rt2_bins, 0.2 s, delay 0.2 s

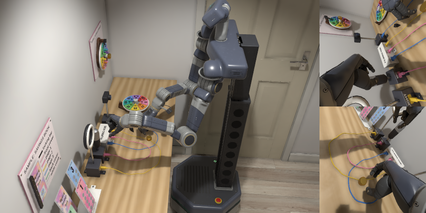R 403 170 859, 0 -1 -100, 80 60 0, 39, tips 15 20 124, 23 74 125, 6 73 125, -10 40 66, -21 39 59. L 580 346 992, 62 17 -77, -26 97 0, 8, tips 15 -30 124, 15 -63 126, 7 -44 74, -10 -40 66, -22 -40 59. Base. Camera 242 1578 2148, 5 -79 -62, -100 -7 1

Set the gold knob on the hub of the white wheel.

0 125 133 116 129 128 128 152 128 128 128 128 128 128 128 128 128 128 128 128 128 128 128 128 128 128 128 128 128 234 128 128 128 128 128 128 128 128 128 128 128 128 128 128 128 128 128 128
